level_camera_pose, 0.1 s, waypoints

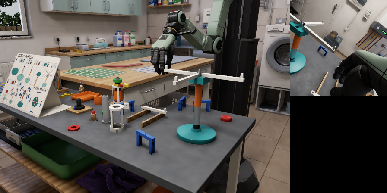R 84 182 1030, -2 100 -6, -61 -6 -79, 21, tips 20 36 149, 31 76 150, 8 76 150, -13 48 79. Base. Camera 402, 0 28 96, 100 0 0
R521546507498600494439494421021t500500500i500500500m500500500r500500500 B500500500

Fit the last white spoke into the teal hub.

R511553512500600493438494422022i500501499m500501499r500500499
